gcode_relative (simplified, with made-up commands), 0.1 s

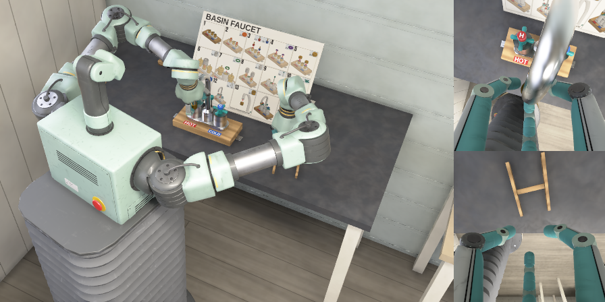R 539 -261 979, 0 0 -100, -33 -95 0, 50, tips 0 -32 146, 29 17 146, -29 17 146. L 477 69 1030, 37 19 -91, 80 -57 20, 31, tips 0 24 146, 19 -12 147, -20 -12 145. Base. Camera -599 -828 2205, 58 40 -71, 60 -80 3

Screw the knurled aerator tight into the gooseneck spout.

T1 G91 G1 X0.0 Y0.0 Z0.0 A0.0 B0.0 C0.0 S50.2
T2 G91 G1 X-0.1 Y0.5 Z0.4 A0.1 B0.0 C-12.4 S33.6
T2 M100 (thumb) 0.0 1.4 0.1
T2 M100 (middle) -1.2 -1.3 1.0
